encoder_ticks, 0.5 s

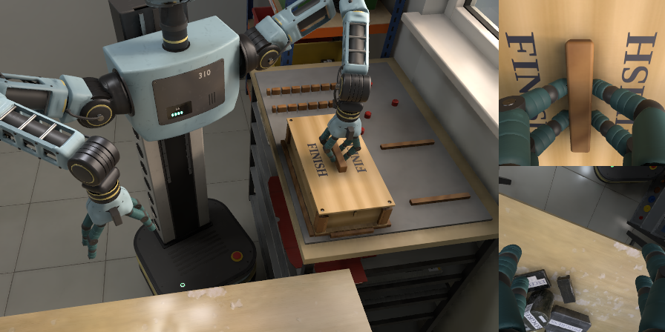R joints -4 122 13 126 -60 78 127, 364 -304 206, 0 0 -100, 0 100 0, 112, tips 19 -66 131, 19 66 131, -19 66 131, -19 -66 131. L joints -10 120 4 129 -69 66 104, 362 316 128, 0 -2 -100, 40 92 -2, 15, tips 18 14 130, 19 -17 130, -19 -17 130, -19 14 130. Torso joints 642. Base. Camera 956 -366 980, -58 38 -72, 53 85 2
2004,3431,2192,3479,1370,2935,3495,112,19,-66,131,19,66,131,-19,66,131,-19,-66,131,1939,3408,2088,3511,1260,2801,3232,15,18,14,130,19,-17,130,-19,-17,130,-19,14,130,642,0,0,2048

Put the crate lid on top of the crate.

2005,3430,2191,3480,1369,2936,3495,112,19,-66,131,19,66,131,-19,66,131,-19,-66,131,1910,3408,2085,3513,1238,2775,3241,0,18,-11,116,19,24,102,-19,25,100,-19,-25,103,642,0,0,2048
